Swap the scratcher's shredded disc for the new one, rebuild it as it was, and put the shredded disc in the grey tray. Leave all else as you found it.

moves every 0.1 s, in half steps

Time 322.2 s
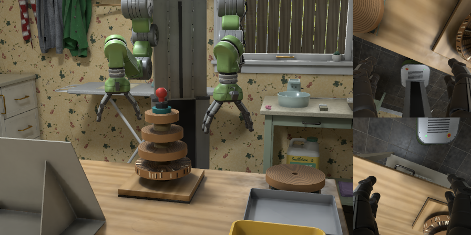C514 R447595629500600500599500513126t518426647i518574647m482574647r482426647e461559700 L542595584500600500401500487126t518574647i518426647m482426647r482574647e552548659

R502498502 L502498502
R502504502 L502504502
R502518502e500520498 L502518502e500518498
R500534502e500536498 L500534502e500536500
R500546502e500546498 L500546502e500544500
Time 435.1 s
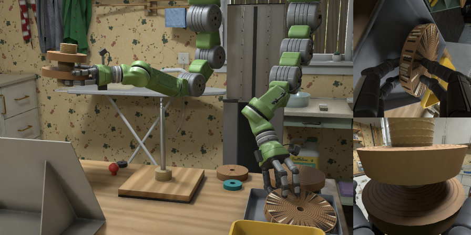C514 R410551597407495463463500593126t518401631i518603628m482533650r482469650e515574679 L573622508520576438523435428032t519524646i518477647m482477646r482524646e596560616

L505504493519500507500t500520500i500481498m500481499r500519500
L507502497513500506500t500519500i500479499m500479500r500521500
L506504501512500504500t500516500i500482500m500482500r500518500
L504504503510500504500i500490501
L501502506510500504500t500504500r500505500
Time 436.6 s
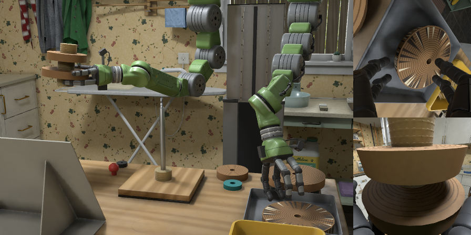C514 R410551597407495463463500593126t518401631i518603628m482533650r482469650e515574679 L572619510514588455527453416082t519549646i518451647m482451646r482549646e595549607

L517434507504504503500e516514513
L544456513508512501500e532526513
L572484520512522502500
L582502522514526502500
L578508519514524502500
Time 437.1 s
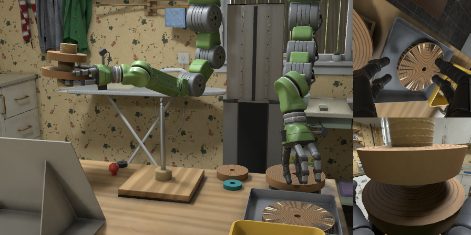C514 R410551597407495463463500593126t518401631i518603628m482533650r482469650e515573679 L587612514505592461513461409082t519549646i518451647m482451646r482549646e605557612

L558506516512518502500
L539504510508512501500
L519500505
hold
hold
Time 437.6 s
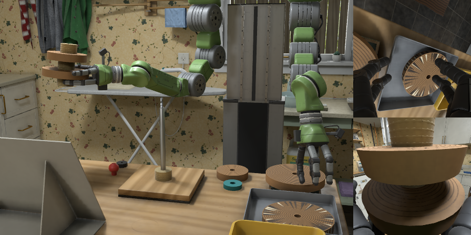C514 R410551597407495463463500593126t518401631i518603628m482533650r482469650e515573679 L593613516502594466506465406082t519549646i518451647m482451646r482549646e611559613

hold
L501500504500502500500
hold
L502504502500500500500
L502516502
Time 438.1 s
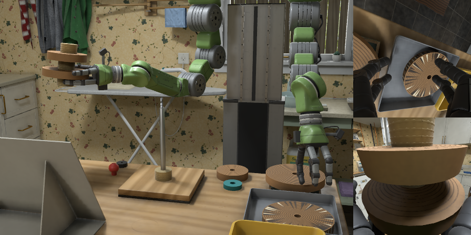C514 R410551597407495463463500593126t518401631i518603628m482533650r482469650e515573679 L593614516502594466506466406082t519549646i518451647m482451646r482549646e611559613

L501524504
L501524504
L502516511
L500506522500500500500
L501500531
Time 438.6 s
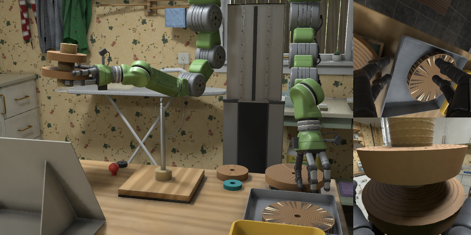C514 R410551597407495463463500593126t518401631i518603628m482533650r482469650e515573679 L593619519502594466506466406081t519549646i518452647m482451646r482549646e611562615

L501498533
L500498524
hold
hold
Li500499500
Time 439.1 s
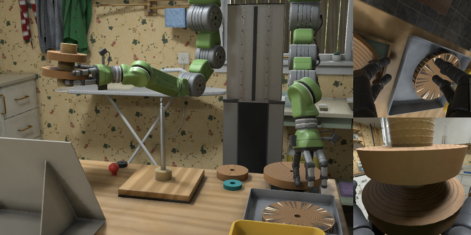C514 R410551597407495463463500593126t518401631i518603628m482533650r482469650e515573679 L593619523502594466506466406081t519549646i518452647m482451646r482549646e612565619

hold
hold
hold
L494482511498506500500t500496500i500504500m500505500r500496500
L488468524496512499500t500490500i500509500m500510500r500490500
L490466549486512500500t500489500i500512500m500513500r500488500
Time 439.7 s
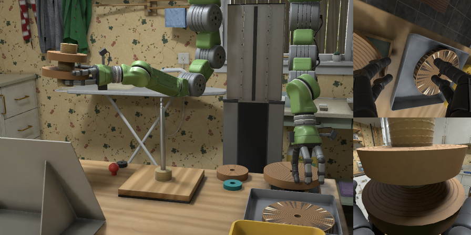C514 R410551597407495463463500593126t518401631i518603628m482533650r482469650e515573679 L591616525501593464502464407074t519545646i518455647m482456646r482545646e612566622

L494470574478508500500t500491500i500512500m500512500r500488500
L498476597469504501500t500489500i500512500m500512500r500488500
L502482608464502500500t500489500i500511500m500510500r500489500
L505492618464500500500t500494499i500509498m500509499r500491499
L504500622461498502500t500499500i500502500m500501500r500499500
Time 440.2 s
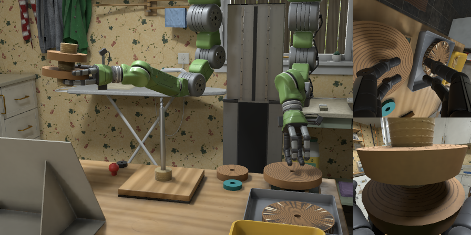C514 R410551598407495463463500593126t518401631i518603628m482533650r482469650e515573679 L590609550499579439498439421040t519528646i518472646m482473646r482528646e619582657

L504504622459500501500t500498500i500504500m500503500r500497500
L506508621461500502500t500489497i500515496m500514496r500485496
L507518605465500502500t500499500i500501500m500500501r500499500
L506530584467502501500t500501501i500496501
L505548556473504502500t500504502m500493502
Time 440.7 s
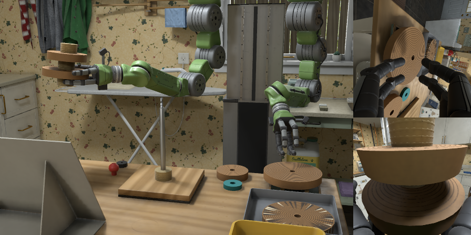C514 R410551598407495463463500593126t518401631i518603628m482533650r482469650e515573679 L592612579499554416498416446032t519525646i518477646m482476646r482523646e641584692

L505560531482506501500
L503554519488506502500
L502538512492504501500
L503520509
hold
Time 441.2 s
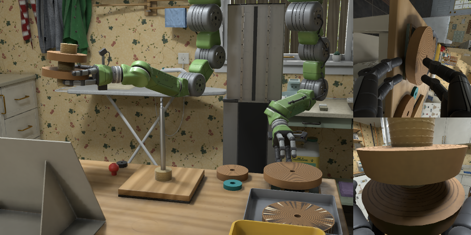C514 R410551597407495463463500593126t518401631i518603628m482533650r482469650e515573679 L592624584495544411497410456036t519526647i518474646m482474646r482526646e647583696

hold
hold
hold
L500502488498500502500
L500504478
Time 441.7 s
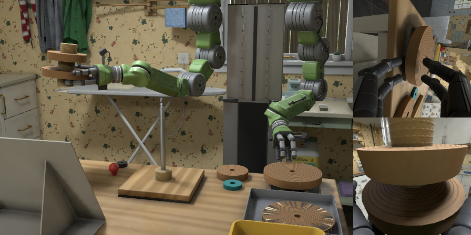C514 R410551597407495463463500593126t518401631i518603628m482533650r482469650e515573679 L592624582495544410498410456036t519526647i518474646m482474646r482526646e646584696

L499506471
L499506469
L498504473
L499502480
hold
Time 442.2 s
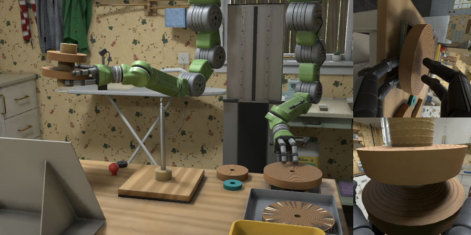C514 R410551597407495463463500593126t518401631i518603628m482533650r482469650e515573679 L591626575495544410498410456036t519526647i518474646m482474646r482526646e640586692

L502500498
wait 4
L500500502
L500502502m500498501
hold
hold
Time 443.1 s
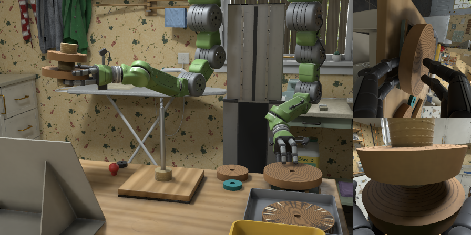C514 R410551597407495463463500593126t518401631i518603628m482533650r482469650e515573679 L591626575495544410498410456037t519526647i518474646m482475647r482526646e640586692

Lt500497500i500502500m500502500r500498500
Lt500495500i500505500m500505500r500496500
Lt500495500m500505500
Lt500495500i500505500m500505500r500496500
Lt499500500i500505500m500505500r500496500
L502498502t500501500i500505500m500501500r500496500
